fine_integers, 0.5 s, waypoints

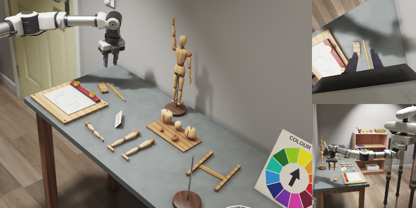R 699 -475 125, 11 11 -99, 74 -68 0, 38. Base. Camera -964 -1093 1056, 82 19 -54, 27 -96 6
69911,-47501,12531,-28146,-12399,-2173,3758,0,0,0

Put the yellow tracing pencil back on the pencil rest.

69940,-47526,13277,-28127,-12391,-2163,4058,-1,1,0
